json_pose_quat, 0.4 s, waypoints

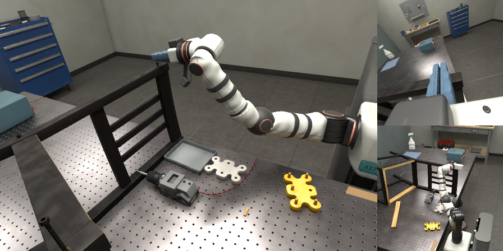R 255 -704 362, -5 -98 -21, -100 6 -2, 3. Camera 876 -181 627, -68 -47 -56, -51 86 -10
{"arm": {"position": [0.255, -0.704, 0.362], "rotation": [0.452, 0.528, -0.570, 0.439], "gripper": 0.003}}

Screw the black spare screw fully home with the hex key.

{"arm": {"position": [0.256, -0.703, 0.358], "rotation": [0.423, 0.557, -0.541, 0.467], "gripper": 0.000}}
